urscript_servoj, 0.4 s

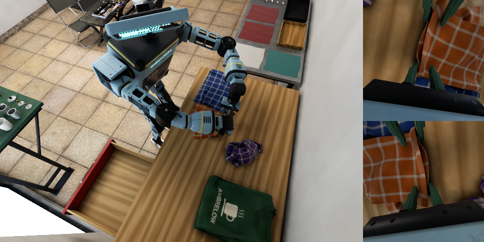R joints 102 2 -91 41 100 -79 -69, 598 -18 841, -17 23 -96, 95 28 -10, 29. L joints 98 27 -88 78 90 -70 -25, 565 97 842, -2 -30 -95, -95 -28 11, 29. Torso joints 434. Base. Camera 769 -540 1852, -35 37 -86, 78 62 -5
servoj([1.7716, 0.0419, -1.5944, 0.7211, 1.7531, -1.3827, -1.2073]) # right
rq_move(188) # right
servoj([1.7153, 0.4712, -1.5326, 1.3530, 1.5730, -1.2204, -0.4333]) # left
rq_move(187) # left
set_torso([0.434])
set_base([0.000, 0.000, 0.0000])

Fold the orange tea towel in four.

servoj([1.8046, 0.0737, -1.5704, 0.7662, 1.7601, -1.4104, -1.1727]) # right
rq_move(172) # right
servoj([1.7616, 0.4992, -1.5363, 1.3980, 1.5926, -1.2328, -0.3875]) # left
rq_move(171) # left
set_base([0.000, 0.000, 0.0005])
